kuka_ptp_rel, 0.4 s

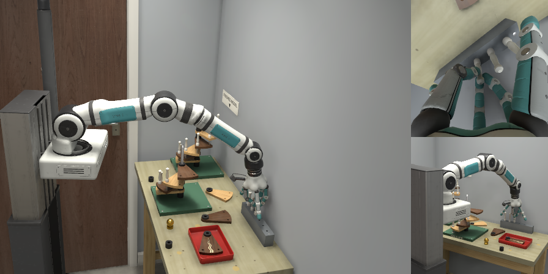R joints -1 71 51 3 47 -12, 820 21 97, 19 4 -98, 96 20 19, 7, tips 0 -11 146, 99 -32 140, 7 10 146, -7 9 147, -96 -31 143. Torso joints 799. Base. Camera 409 -1472 1017, 10 92 -38, 99 -8 7

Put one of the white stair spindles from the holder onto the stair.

PTP_REL {A1 0.10, A2 -5.11, A3 2.44, A4 0.24, A5 2.79, A6 -0.36}
GRIP(0.0)
SET_index({index_x -5.0, index_y 1.4, index_z 2.5})
